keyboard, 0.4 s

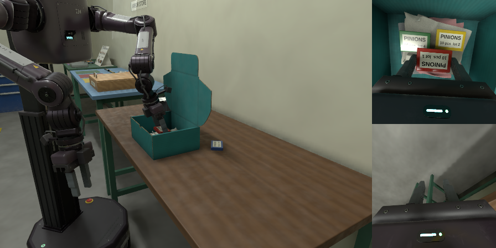R -295 403 615, 12 99 -9, 27 5 96, 40. L -106 372 1016, 27 95 14, 47 0 -89, 75. Base. Camera 446, 0 33 94, 100 0 0

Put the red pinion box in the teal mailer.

L> d4 f1 w43 i1 l2 x5
